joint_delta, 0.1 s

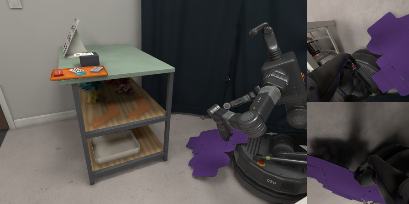R joints 39 32 -44 70 73 -61 127, 424 -151 194, 17 87 -46, -56 -30 -77, 0, tips 14 40 124, 18 52 125, 5 52 125, -9 40 60, -21 40 54. L joints 45 68 -48 119 -92 85 -47, 321 233 427, -32 -80 -51, 39 -60 70, 39, tips 15 -9 116, 15 -84 117, 6 -43 74, -10 -40 66, -21 -39 60. Torso joints 6. Base. Camera 198 1359 1148, 49 -75 -44, -83 -55 2

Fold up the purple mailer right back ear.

Rt506531483i501483492m499483490r500501497l500501498 L500500500500500500500501t500500500i500501500m500500499r500500500l500500500 B500500500
